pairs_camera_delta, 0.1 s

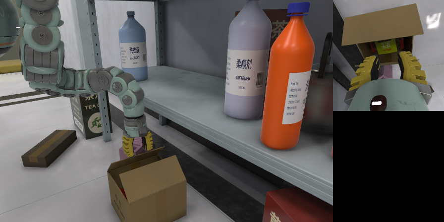R -94 129 787, 6 93 36, -85 23 -47, 41. Camera 651, -3 -94 -34

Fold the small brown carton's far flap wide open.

position x=+4 y=+6 z=+6 grip=-1
